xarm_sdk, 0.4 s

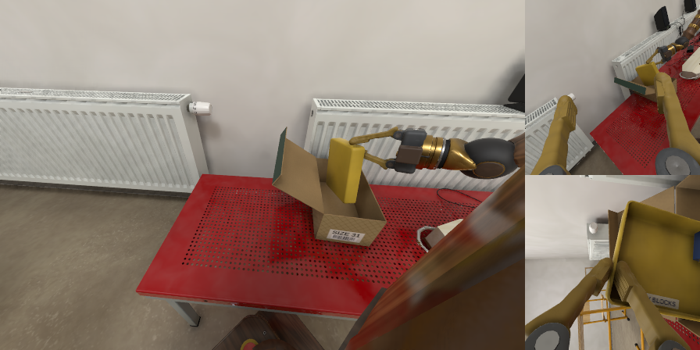R 292 -474 249, 95 23 -20, -24 14 -96, 2. L 411 56 462, 10 -99 -7, -99 -9 -7, 100. Head -40 38. Camera 149 -56 456, 59 -51 -62, -64 -76 1
right.set_servo_cartesian([292.2, -474.4, 248.6, -101.7, 11.1, -78.6])
right.set_gripper_position(14)
left.set_servo_cartesian([410.9, 56.1, 462.2, -133.9, -84.2, -130.8])
left.set_gripper_position(850)
head.move(-40.1, 37.8)

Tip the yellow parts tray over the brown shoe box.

right.set_servo_cartesian([250.0, -510.2, 232.0, -84.9, 22.9, -78.5])
right.set_gripper_position(0)
left.set_servo_cartesian([410.9, 56.1, 462.3, -133.3, -84.1, -131.3])
head.move(-40.3, 37.8)
